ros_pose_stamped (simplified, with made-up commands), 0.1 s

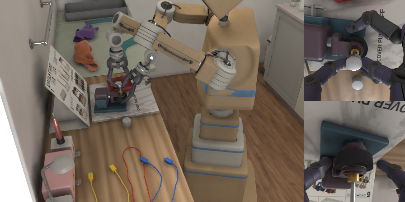R 472 108 868, 57 35 -74, -53 85 0, 71, tips 0 -44 146, 0 43 146. L 476 111 933, 1 0 -100, -92 -38 -1, 18, tips 0 17 145, 0 -17 147. Base. Camera 76 1286 1711, 17 -80 -58, -98 -18 -4
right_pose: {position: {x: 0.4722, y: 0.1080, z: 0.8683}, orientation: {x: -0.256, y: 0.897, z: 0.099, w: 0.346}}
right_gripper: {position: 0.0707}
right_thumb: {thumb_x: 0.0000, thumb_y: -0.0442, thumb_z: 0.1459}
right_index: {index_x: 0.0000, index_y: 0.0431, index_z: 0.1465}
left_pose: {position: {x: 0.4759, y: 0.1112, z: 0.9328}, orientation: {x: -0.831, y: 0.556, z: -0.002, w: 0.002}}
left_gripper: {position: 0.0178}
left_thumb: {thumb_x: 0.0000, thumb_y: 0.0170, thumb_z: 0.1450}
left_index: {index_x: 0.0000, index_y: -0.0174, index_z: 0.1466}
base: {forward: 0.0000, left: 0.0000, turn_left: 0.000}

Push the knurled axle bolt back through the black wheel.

right_pose: {position: {x: 0.4611, y: 0.1045, z: 0.8611}, orientation: {x: -0.256, y: 0.897, z: 0.099, w: 0.346}}
right_gripper: {position: 0.0706}
right_index: {index_x: 0.0000, index_y: 0.0431, index_z: 0.1466}
left_pose: {position: {x: 0.4783, y: 0.1116, z: 0.9324}, orientation: {x: -0.832, y: 0.555, z: -0.002, w: 0.002}}
left_gripper: {position: 0.0029}
left_thumb: {thumb_x: 0.0000, thumb_y: -0.0040, thumb_z: 0.1353}
left_index: {index_x: 0.0000, index_y: 0.0132, index_z: 0.1313}
base: {forward: 0.0001, left: 0.0001, turn_left: 0.000}
